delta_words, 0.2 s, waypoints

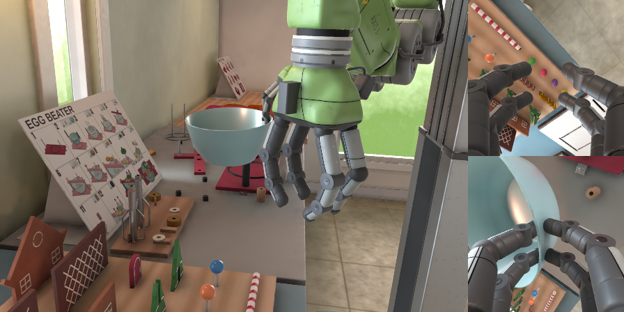R 97 218 973, -54 84 -3, 83 54 14, 0, tips 18 -9 146, 18 5 145, -18 4 145, -18 -9 146. L 89 184 422, 0 100 0, 58 0 -81, 30, tips 19 23 146, 18 -23 146, -18 -22 146, -18 22 146. Base. Camera 1269, 1 31 95, 100 -3 0

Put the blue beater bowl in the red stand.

R left 4 up 28 away 54 cw 26 tipleft 3t500527483i500465474m500465473r500539471 L right 0 close 1t500500500i500500500m500500500r500500500 B500500500
